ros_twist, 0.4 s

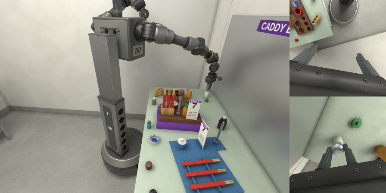R 517 -633 908, -1 0 -100, -97 26 1, 33. L 315 -35 1299, 0 0 -100, 0 100 0, 110. Base. Camera -761 -817 1507, 70 50 -51, 58 -81 0

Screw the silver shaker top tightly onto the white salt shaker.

right_twist: {linear: {x: 0.003, y: 0.006, z: -0.022}, angular: {x: 0.00, y: 0.00, z: 0.00}}
right_gripper: {position: 0.027}
left_twist: {linear: {x: 0.000, y: 0.000, z: 0.000}, angular: {x: 0.00, y: 0.00, z: 0.00}}
left_gripper: {position: 0.110}
cmd_vel: {linear: {x: 0.000, y: 0.000}, angular: {z: 0.000}}
